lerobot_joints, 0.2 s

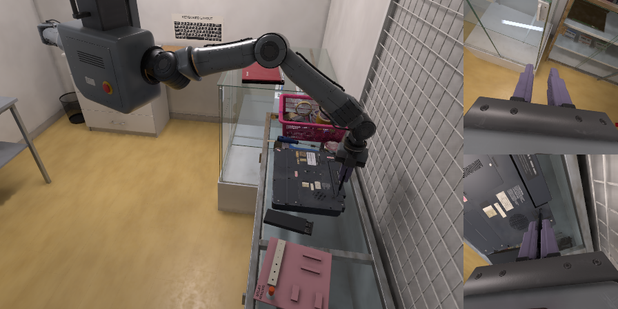R joints -41 120 -60 60 21 51 -69, 206 -850 1084, 0 0 -100, 19 -98 0, 9. L joints 60 83 -64 123 -43 9 -104, 477 259 1164, 43 -61 -67, -82 -57 0, 26. Torso joints 544. Base. Camera -663 -917 1758, 68 42 -60, 53 -84 2
{"right_j1.pos": -40.8, "right_j2.pos": 119.6, "right_j3.pos": -59.7, "right_j4.pos": 59.9, "right_j5.pos": 21.2, "right_j6.pos": 50.7, "right_j7.pos": -69.2, "right_grip.pos": 9, "left_j1.pos": 60.3, "left_j2.pos": 82.8, "left_j3.pos": -63.6, "left_j4.pos": 122.6, "left_j5.pos": -42.9, "left_j6.pos": 8.7, "left_j7.pos": -104.4, "left_grip.pos": 28, "t1.pos": 543.7, "forward.pos": 0.0, "left.pos": 0.0, "turn_left.pos": 0.0}

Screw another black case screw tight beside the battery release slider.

{"right_j1.pos": -45.5, "right_j2.pos": 120.0, "right_j3.pos": -61.7, "right_j4.pos": 58.2, "right_j5.pos": 31.2, "right_j6.pos": 49.2, "right_j7.pos": -86.5, "right_grip.pos": 0, "left_j1.pos": 60.3, "left_j2.pos": 82.8, "left_j3.pos": -63.6, "left_j4.pos": 122.6, "left_j5.pos": -42.9, "left_j6.pos": 8.7, "left_j7.pos": -104.5, "left_grip.pos": 28, "t1.pos": 543.7, "forward.pos": -0.1, "left.pos": 0.0, "turn_left.pos": 0.0}
